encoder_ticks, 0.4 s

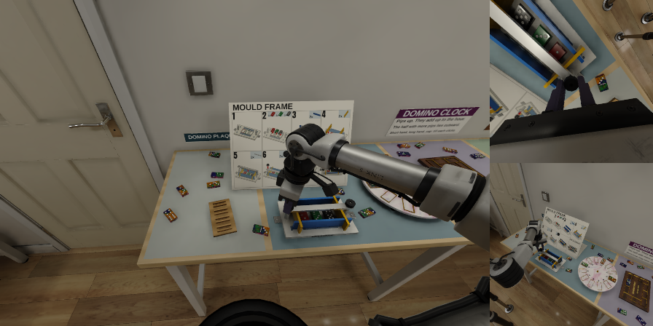R joints 79 110 -86 127 -72 81 159, 605 -84 924, 0 1 -100, -93 37 0, 25. Torso joints 587. Base. Head 6 41. Camera 253 9 1386, 75 8 -66, 10 -99 0
2951,3296,1070,3497,1231,2968,3858,25,587,0,0,2048,2114,2519

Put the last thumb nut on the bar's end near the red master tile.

2956,3290,1074,3501,1226,2968,3825,40,587,0,0,2048,2115,2519
